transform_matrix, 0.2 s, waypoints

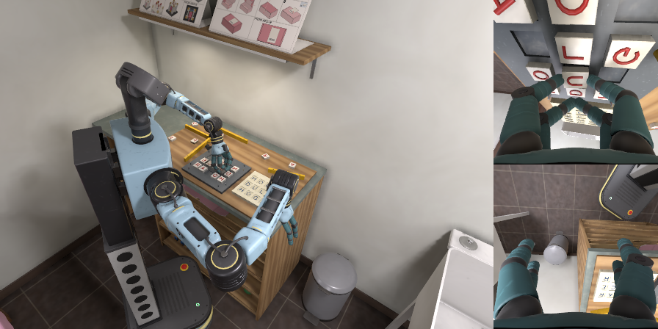R 392 -343 163, 0 0 -100, -50 86 0, 112, tips 19 -66 131, 19 66 131, -19 66 131, -19 -66 131. L 404 141 51, 8 -45 -89, 90 41 -13, 27, tips 19 21 130, 19 -22 131, -19 -6 126, -19 4 126. Base. Camera -15 -844 967, 37 68 -64, 90 -44 5
right matrix: -0.864 -0.503 -0.004 0.392 -0.503 0.864 0.002 -0.343 0.002 0.003 -1.000 0.163; gripper: 0.112; thumb: 0.019 -0.066 0.131; index: 0.019 0.066 0.131; middle: -0.019 0.066 0.131; ring: -0.019 -0.066 0.131
left matrix: -0.423 0.903 0.075 0.404 0.794 0.410 -0.449 0.141 -0.436 -0.130 -0.890 0.051; gripper: 0.027; thumb: 0.019 0.021 0.130; index: 0.019 -0.022 0.131; middle: -0.019 -0.006 0.126; ring: -0.019 0.004 0.126
base: 0.000 0.000 0.000

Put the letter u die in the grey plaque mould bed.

right matrix: -0.865 -0.503 -0.003 0.392 -0.503 0.865 0.001 -0.343 0.002 0.003 -1.000 0.163
left matrix: -0.423 0.903 0.076 0.404 0.794 0.410 -0.448 0.144 -0.436 -0.129 -0.891 0.051; gripper: 0.012; thumb: 0.019 -0.004 0.119; index: 0.019 0.018 0.109; middle: -0.019 0.016 0.112; ring: -0.019 -0.018 0.111
